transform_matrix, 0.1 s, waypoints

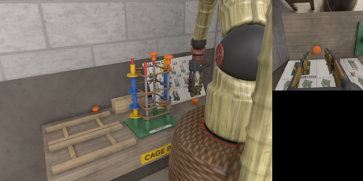R 350 -584 111, 0 1 -100, 42 91 1, 55. Base. Camera -25 481 518, 58 -74 -35, -80 -60 -5
matrix: -0.908 0.418 -0.003 0.350 0.418 0.908 0.012 -0.584 0.008 0.010 -1.000 0.111; gripper: 0.055
base: 0.000 0.000 0.000

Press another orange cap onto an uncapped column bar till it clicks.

matrix: -0.907 0.420 0.000 0.349 0.420 0.907 -0.001 -0.588 -0.001 -0.001 -1.000 0.074
base: 0.000 -0.001 0.000
